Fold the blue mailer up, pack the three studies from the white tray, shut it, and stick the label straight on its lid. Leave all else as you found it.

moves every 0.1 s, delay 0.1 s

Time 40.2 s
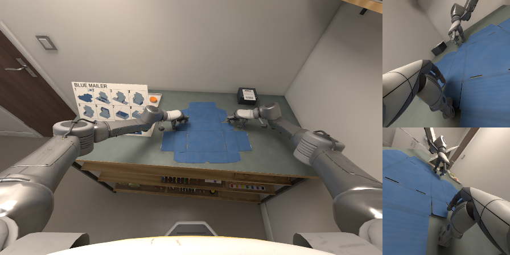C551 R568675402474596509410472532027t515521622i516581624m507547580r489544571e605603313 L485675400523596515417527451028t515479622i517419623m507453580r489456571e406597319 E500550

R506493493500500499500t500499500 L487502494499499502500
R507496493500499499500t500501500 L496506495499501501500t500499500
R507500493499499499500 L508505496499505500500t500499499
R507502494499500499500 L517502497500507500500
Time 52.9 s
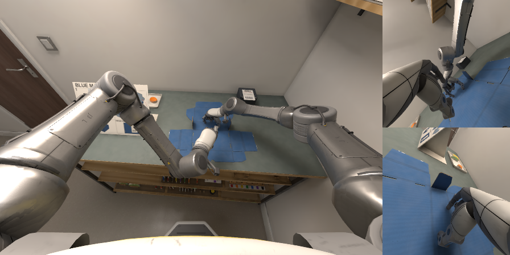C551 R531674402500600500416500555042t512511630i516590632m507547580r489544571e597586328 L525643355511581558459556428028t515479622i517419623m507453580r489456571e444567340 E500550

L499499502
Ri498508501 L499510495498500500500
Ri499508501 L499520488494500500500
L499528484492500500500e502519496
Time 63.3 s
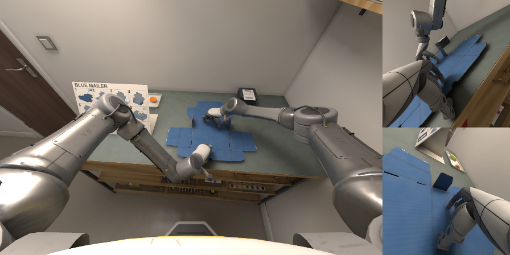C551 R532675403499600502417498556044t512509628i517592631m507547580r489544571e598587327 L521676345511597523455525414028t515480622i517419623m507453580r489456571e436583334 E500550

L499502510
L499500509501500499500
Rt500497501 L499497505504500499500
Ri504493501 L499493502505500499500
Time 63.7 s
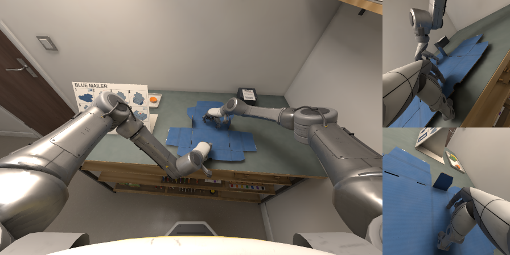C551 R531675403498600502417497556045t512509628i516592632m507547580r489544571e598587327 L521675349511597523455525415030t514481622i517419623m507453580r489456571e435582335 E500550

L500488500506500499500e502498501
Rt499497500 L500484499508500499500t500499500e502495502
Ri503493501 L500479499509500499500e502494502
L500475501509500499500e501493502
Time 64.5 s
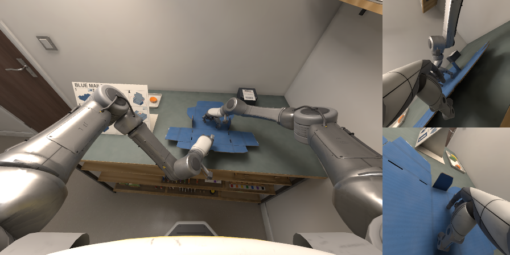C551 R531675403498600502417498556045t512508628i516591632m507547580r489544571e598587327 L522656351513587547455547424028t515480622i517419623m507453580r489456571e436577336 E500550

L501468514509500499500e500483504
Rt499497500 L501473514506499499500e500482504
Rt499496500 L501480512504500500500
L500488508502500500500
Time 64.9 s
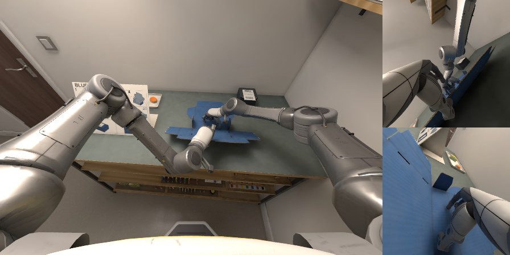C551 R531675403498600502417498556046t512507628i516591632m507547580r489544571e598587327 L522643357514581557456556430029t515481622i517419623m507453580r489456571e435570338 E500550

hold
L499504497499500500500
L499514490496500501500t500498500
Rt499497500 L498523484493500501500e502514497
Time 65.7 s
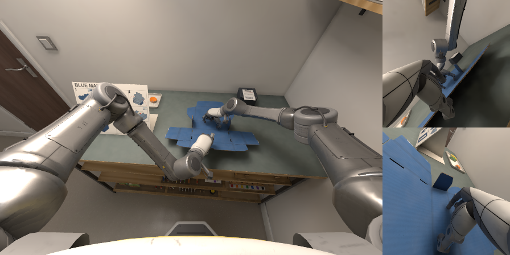C551 R531675403498600502417498556048t512505628i516591632m507547580r489544571e598587327 L522657349513588546456547424028t515480622i517419623m507453580r489456571e436576336 E500550

Rt499496500i503493502 L496531491491497499500e497518494
Rt499496500 L495527496490496498500t500501500e495515494
L495526498491496498500e494513495
Rt500503501 L495522501492495499500e496512495
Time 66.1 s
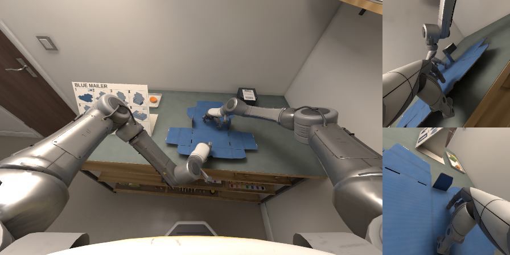C551 R531675403498600502417497556052t511501628i516591632m507547580r489544571e598587327 L520670346513593534460536416028t515479622i517419623m507453580r489456571e435584334 E500550

Rt501505501i503493501 L494515505494494500500e498506497
Rt501507501 L494508508496493501500
Rt501507500 L495503512498492501500
Rt501505500 L495502515501491500500
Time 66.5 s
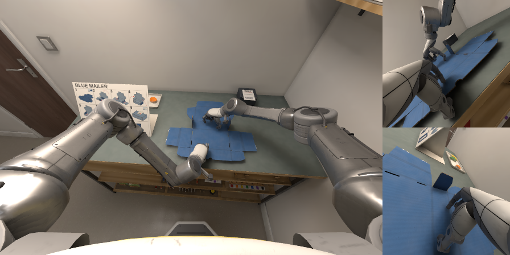C551 R532675403499600502417498556049t511504629i516593633m507547580r489544571e598587327 L518676348510596528468529410028t515479621i517419623m507453580r489456571e434587333 E500550

Ri503491500 L494500517505492499500
L495499514506494499500t500501501
Ri503491500
Lt500501501
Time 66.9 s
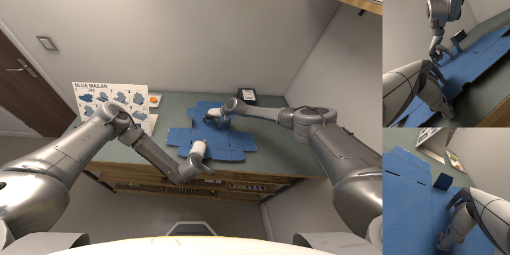C551 R531675403499600501417498556046t512507629i516592632m507547580r489544571e598587327 L516675353508594533477534409028t515480622i517419623m507453580r489456571e434590332 E500550

hold
hold
R500500493i503490501 Lt500500501
R502488491498497498500
R508482483499491498500t500502501
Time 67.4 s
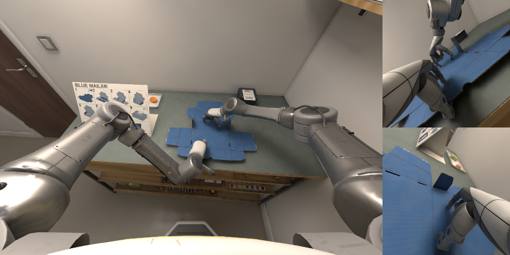C551 R531674402500600500417499555044t512508629i518589632m507547580r489544571e598586327 L516675353508594533478534409029t515480622i517419623m507453580r489456571e434590331 E500550

R514483471499486499500t500502502i498505500
R518490463499483500500i497508499
R520495462499481500500 Lt500500501
R519499463499481500500i499504499
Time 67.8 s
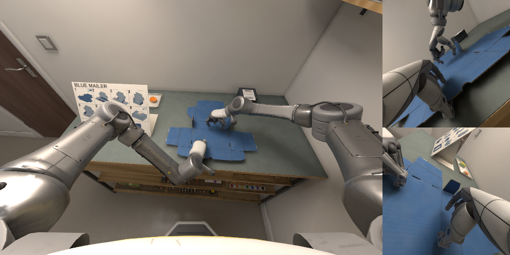C551 R537669391501600500408501540041t512510630i517587632m507547580r489544571e609580323 L516675353508594533478534409028t515480622i517419623m507453580r489456571e434590331 E500550

R517504467499483500500
R510514479499489500500
R503522491 Lt500501501
R500522497
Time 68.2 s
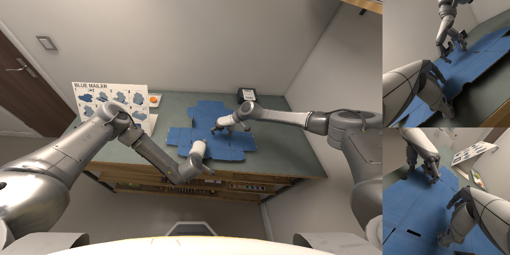C551 R544671378501600500402501518043t512510631i516591632m507547580r489544571e617583317 L516675353508594533477534409028t515480622i517419623m507453580r489456571e434590331 E500550

R500517499 L499500500
R500515499t500501500 L499497500501502500500e500495503
Ri499500501 L499492502501504499500e498489505
L500487505t500501499
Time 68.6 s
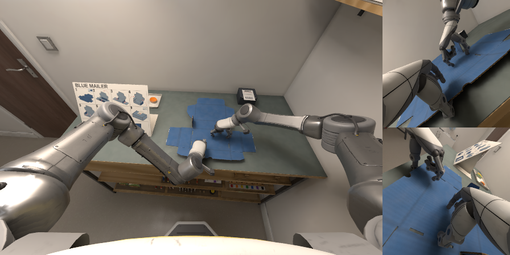C551 R544675379501600500402501518043t512510630i517591631m507547580r489544571e615586318 L516675354508594534477534409028t515480624i517419623m507453580r489456571e434589332 E500550

Ri499500502 L500484507499501500500
L501483509497500501500
Rt500502500 L500484513497500501500t501497498
L501485517497500501500t501496497
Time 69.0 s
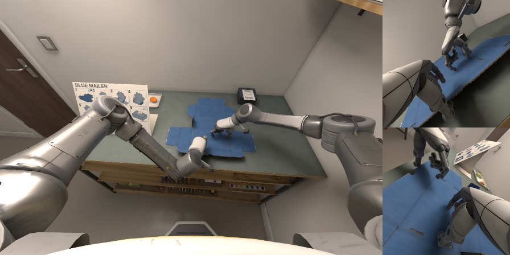C551 R544675379501600500402501518043t512510631i516591631m507547580r489544571e615586318 L516669356509594533475534409032t514484624i517419623m507453580r489456571e433584334 E500550

R501515498 L501486519497500501500t501494497e500479507
L501490521496500501500
Ri500500502 L501493524497500501500t502492498
Rt500502500 L501497525498500501500t502491498
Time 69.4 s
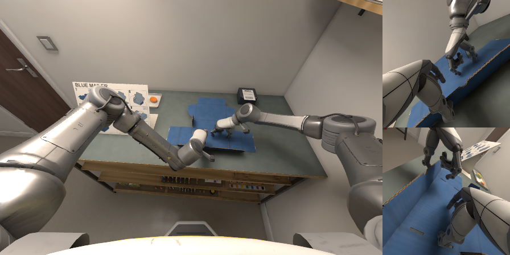C551 R544674379500600500402500518043t512510631i516591632m507547580r489544571e615586318 L517665364508595529474530408033t514485622i517419623m507453580r489456571e432577336 E500550

Ri501500502 L501502524e504494502
L501506522t502490498
L500509520t502490499
L500511517
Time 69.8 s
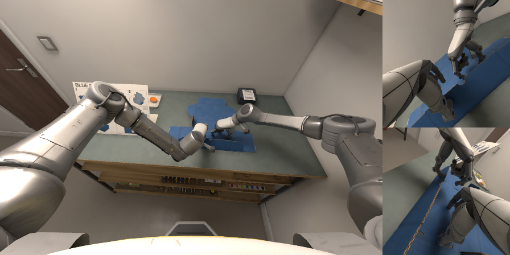C551 R544674380500600500402500518042t512511631i516591632m507547580r489544571e615586318 L518665373507596527474528408030t514482621i517419623m507453580r489456571e433575337 E500550

Ri501500501 L500511513t501493500
L499510509
Rt500502499 L499511509t501493501
L499511508t501492502
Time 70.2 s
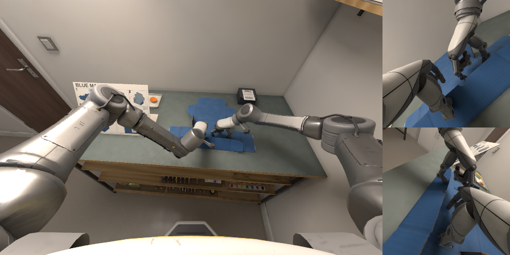C551 R544674380500600500402500518042t512511631i516591632m507547580r489544571e615587319 L518667378507596527474527407029t515480619i517419623m507453580r489456571e434577338 E500550

hold
R500515498i502500501 Lt501492503
Ri502500500 L499507505501501499500
L499499498502506499500t501491504e495495501
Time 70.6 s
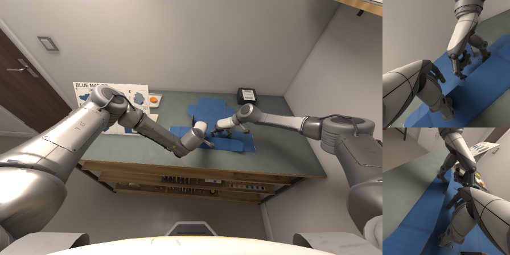C551 R544674380499600501402499518042t512511630i516591632m507547580r489544571e615587319 L518668379507596526474527407029t515481620i517419623m507453580r489456571e435577338 E500550

Rt500502500 L500491490503511499500
L501487482502516499500t501493502
L500486476501518499500
Rt500501501 L500488470501519499500t500499500e482487500
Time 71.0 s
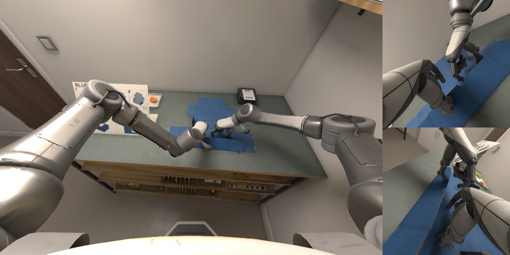C551 R544674379500600500402500518042t513511630i517592631m507547580r489544571e615586318 L519664373511596527461529413023t515474624i517419623m507453580r489456571e430573337 E500550

Ri501499502 L500490467502519498500t500501500e483490499
L500489468502519498500t500502499e479493497
L498487472502517497500t500504499e478495496
L490494479500505498500t499505499
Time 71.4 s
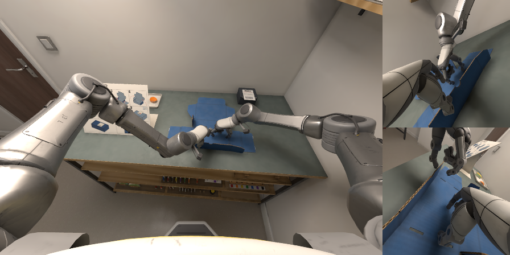C551 R544674379500600500402500518042t512511631i516591632m507547580r489544571e615586318 L520658360520594526439533428023t515474624i517419623m507453580r489456571e423568337 E500550

Ri501499501 L481503485498491500500
L477508489497484501500
L476509490497482501500e495512496
Rt500500499 L476510489497482501500e497513496
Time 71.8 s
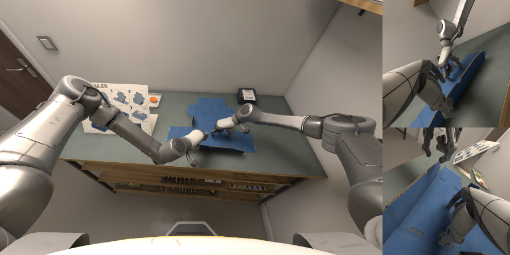C551 R544674379500600500402500518042t512511631i516591632m507547580r489544571e615586318 L513657353520594526444533424027t515479623i517419623m507453580r489456571e417570335 E500550

L476510489498482501500e497516495
L476509490498482502500
Rt500501500 L476508489498482502500
Rt500501501 L476509489498481502500
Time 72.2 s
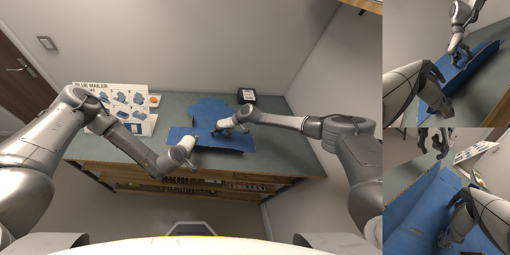C551 R544675379500600500402500518042t512510630i516591632m507547580r489544571e615586318 L503661349512596527466529411028t515479623i517419623m507453580r489456571e415576332 E500550

L476509490498481502500e498519493
Ri500500502 L477511490498482502500e499518493
L480515491498484502500e499520492
L487522494498489501500e501521492
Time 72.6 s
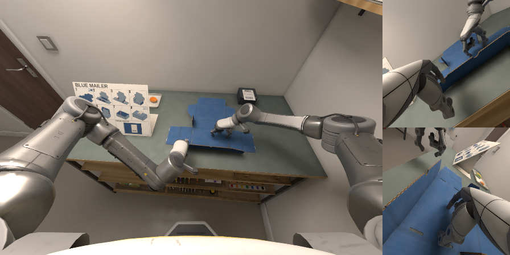C551 R544674380500600500402500518042t512511631i516591632m507547580r489544571e615586318 L492664344503597526491526404028t515479623i517419623m507453580r489456571e413584329 E500550

L494525497e504518493
L498517499
Ri501501501
hold
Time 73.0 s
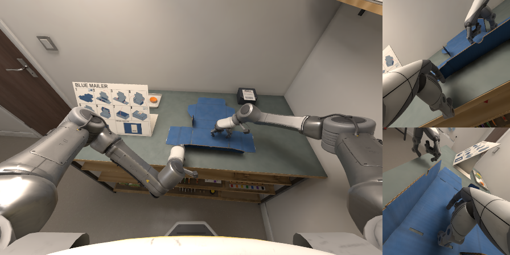C551 R544674379500600500402500518042t512511631i516590632m507547580r489544571e615586318 L489673342500597524500524403028t515479623i517419623m507453580r489456571e413591326 E500550

hold
L498502507500501500500
Ri501502501 L496503513
Ri501502500 L495498522500498500500e499490504
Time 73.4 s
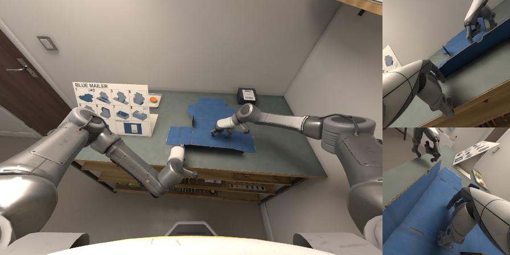C551 R544674380500600500402500518042t512511631i516590632m507547580r489544571e615586318 L488673343500597525500525403028t515479623i517419623m507453580r489456571e413591326 E500550

L496492529500493500500e501488506
L502491532497488500500e507492506
L508493532495485500500e515496507
L515494530494484499500e522498508
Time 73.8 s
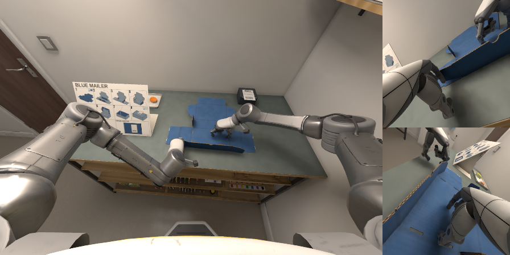C551 R544675380501600500402501518042t512511631i516591631m507547580r489544571e615586318 L487671354498597523509523403027t515479623i517419623m507453580r489456571e414587328 E500550

L521493526493485498500
L524493519492491498500
L525494513491497498500
Rt500499500i500501502 L524494508492500498500
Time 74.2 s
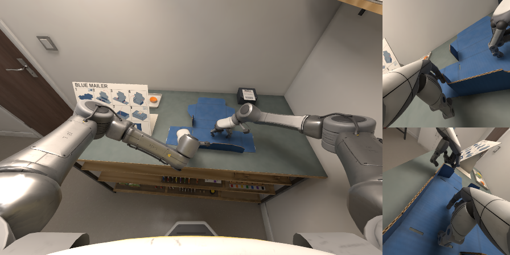C551 R544674379501600500402501518042t512511631i516591631m507547580r489544571e615586318 L495669364497599512529512405027t515479623i517419623m507453580r489456571e423586331 E500550

L522495503493500498500e517494505
L520497499495500499500i500499500
L517498497
L510499497499501499500t500500499
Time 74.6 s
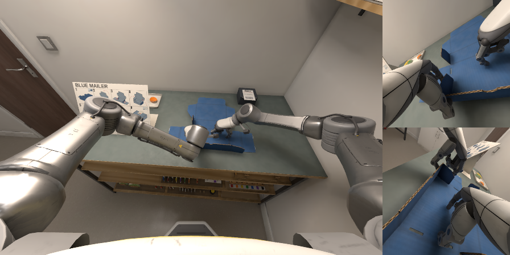C551 R544675379500600500402500518042t512510630i516590632m507547580r489544571e615586318 L505667366499600501529501404028t515480623i516418623m507453580r489456571e430585333 E500550

L503500499
L499501500500500500500i500501500
Ri500502501
hold
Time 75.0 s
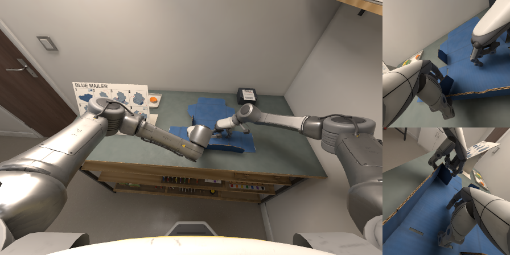C551 R544675379500600500402500518042t512510630i516590632m507547580r489544571e615587318 L507667365499600500529500404029t515480622i516418623m507453580r489456571e432585333 E500550

L501501501
Ri501503501 L503502502500503500500t501496500
L505503502500506500500t500498500i500503499
L506502501500508500500t500492499i501509498m500500497r500500498
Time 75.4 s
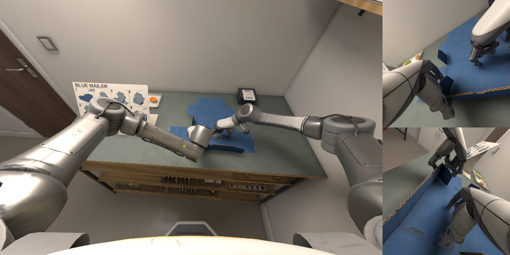C551 R544675379500600500402500518042t512511630i516591632m507547580r489544571e615587318 L508667365499600500527501404028t515480622i516418623m507453580r489456571e432585333 E500550

L506501498500509499500t500488498i502515496r500500497
L504501497500509500500t500486497i502514496m500500496r500500497
L503500498500509500500t501484497i502512497m500500497r500500497e497494502
L503500498500509499500t500485497i501509499m500500497r500500497
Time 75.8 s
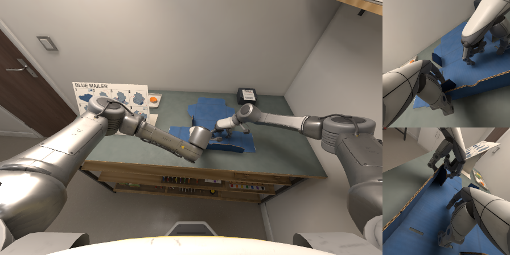C551 R544675379500600500402500518042t512511630i516591632m507547580r489544571e615586318 L510668364499600501515501401014t516471621i518430620m507453577r489456569e432585334 E500550

L503499498500509499500t500487497i501508499m500500497r500500497
L502499498499509500500t500489498i501508499m500500497r500499497
Rt500500501 L501500498499507500500t499490498i501508498m500500497r500499497
Ri500503501 L501500497500506500500t499490498i501509498m500500497r500499497
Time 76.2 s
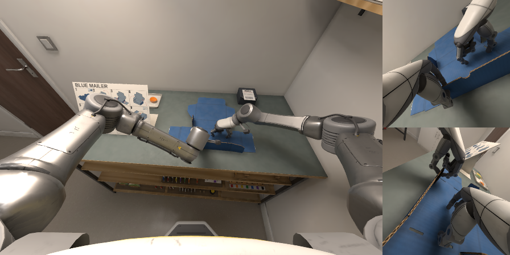C551 R544674379500600500402500518042t512511630i516591632m507547580r489544571e615586318 L512667363499600501501501400000t518460620i519438620m507453573r489456565e430583334 E500550

L501501497500505500500t500489497i502510497m500500497r500499497
L501502497t500488496i502511496m500499498
Ri500504501 L501502497t500487495m500499498r500499498
Lt500487495m500499499r500499499
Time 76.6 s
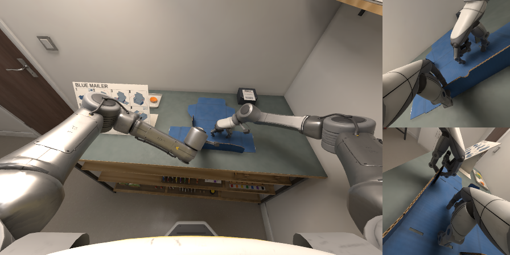C551 R544674380500600500402500518042t512511631i516591632m507547580r489544571e615586318 L512667362499600501495501400000t518460621i519439622m507453569r489454561e429582334 E500550

Lt500487495i502511496m500499499
Lt500487495
Lt500487495
Rt500500499 Lt500490496i501508496
L501502500t500497499i500503499
Ri501504501 L500502501500501500500t500501500i500499500e501497501
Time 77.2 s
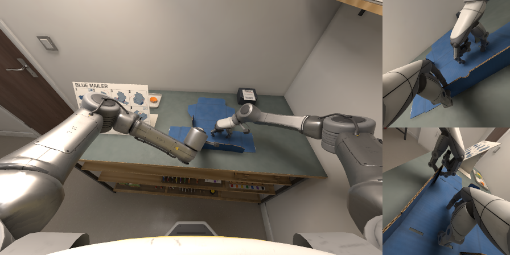C551 R544674379500600500402500518042t512511631i516591632m507547580r489544571e615586318 L512667362500600501495501400000t518460621i519439622m507451568r489454560e429582334 E500550

L497502502500502500500
L492500504499504500500i500499500
Rt500500501 L483497506499505500500t500501500i500499500
Rt500499501 L477494507500507500500t500502500i500497500
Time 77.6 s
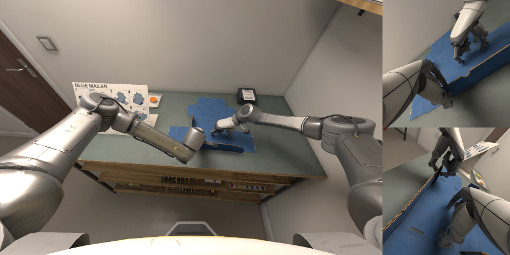C551 R544675379499600500402499518042t513511629i516592632m507547580r489544571e615587318 L510667362500600500491500400002t518462622i519438622m507451568r489454560e426580334 E500550

L473491507500509500500t499507499i499492500m500501504r500501503e472481499
Ri500503501 L472487507500511500500t498511500i498487501m500502507r500501506
Rt500499501 L476483507500513500500t498516500i498485501m500502508
L480482506500515500500t497517500i498489501m500500507r500501506
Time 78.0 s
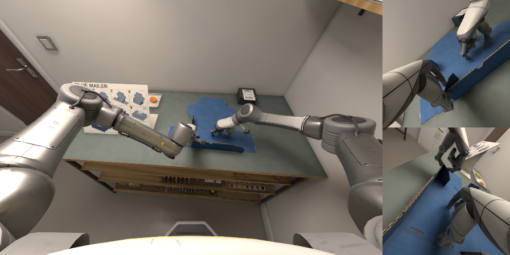C551 R544674379500600500402500518042t512511630i516591632m507547580r489544571e615586318 L500663365500600501478501402012t516469621i518429623m507453571r489455563e415573333 E500550

L483490507500515499500t499508500m500500505r500501505
L484499510501514497500t500501500m500500504r500502504
L483503513502515496500m500500502
L481504515503517496500r500501501e477498489
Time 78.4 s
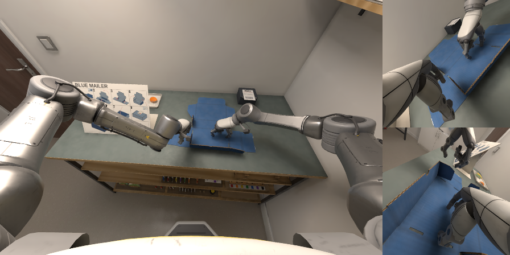C551 R544674379500600500402500518042t512511630i516591632m507547580r489544571e615586318 L493658368501600502458503409031t514483622i516419623m507453579r489456570e404567331 E500550

L480505515504518496500t500499500r500500501
Rt499498501 L480505515503518495500
L480505515503519495500
L480505516503519495500
